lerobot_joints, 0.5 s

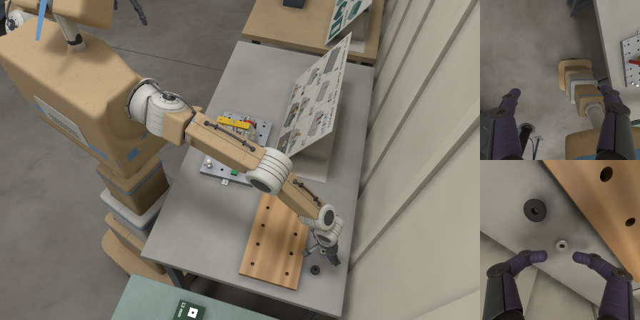R joints 66 83 -147 49 -1 32 31, 150 -769 31, 16 -7 -98, 43 90 0, 36, tips 0 -26 130, 0 26 130. L joints 135 28 -107 107 -83 39 -104, 346 217 397, 0 0 -100, 0 -100 0, 126, tips 0 75 146, 0 -74 147. Torso joints 668. Base. Camera -347 -782 1207, 44 32 -84, 59 -81 0
{"right_j1.pos": 66.5, "right_j2.pos": 82.5, "right_j3.pos": -147.0, "right_j4.pos": 49.4, "right_j5.pos": -1.1, "right_j6.pos": 32.2, "right_j7.pos": 30.6, "right_grip.pos": 29, "right_thumb_x.pos": 0.0, "right_thumb_y.pos": -26.5, "right_thumb_z.pos": 129.8, "right_index_x.pos": 0.0, "right_index_y.pos": 26.1, "right_index_z.pos": 130.5, "left_j1.pos": 135.3, "left_j2.pos": 27.6, "left_j3.pos": -107.4, "left_j4.pos": 107.5, "left_j5.pos": -83.2, "left_j6.pos": 39.1, "left_j7.pos": -104.0, "left_grip.pos": 100, "left_thumb_x.pos": 0.0, "left_thumb_y.pos": 74.6, "left_thumb_z.pos": 146.0, "left_index_x.pos": 0.0, "left_index_y.pos": -74.0, "left_index_z.pos": 146.6, "t1.pos": 667.8, "forward.pos": 0.0, "left.pos": 0.0, "turn_left.pos": 0.0}

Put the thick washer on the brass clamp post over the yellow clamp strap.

{"right_j1.pos": 57.6, "right_j2.pos": 79.5, "right_j3.pos": -143.7, "right_j4.pos": 46.1, "right_j5.pos": 4.9, "right_j6.pos": 32.4, "right_j7.pos": 36.4, "right_grip.pos": 29, "right_thumb_x.pos": 0.0, "right_thumb_y.pos": -26.1, "right_thumb_z.pos": 129.8, "right_index_x.pos": 0.0, "right_index_y.pos": 25.6, "right_index_z.pos": 130.8, "left_j1.pos": 135.2, "left_j2.pos": 27.6, "left_j3.pos": -107.4, "left_j4.pos": 107.5, "left_j5.pos": -83.2, "left_j6.pos": 39.1, "left_j7.pos": -104.0, "left_grip.pos": 100, "left_thumb_x.pos": 0.0, "left_thumb_y.pos": 74.6, "left_thumb_z.pos": 146.0, "left_index_x.pos": 0.0, "left_index_y.pos": -74.0, "left_index_z.pos": 146.6, "t1.pos": 667.8, "forward.pos": 0.1, "left.pos": -0.1, "turn_left.pos": 0.0}
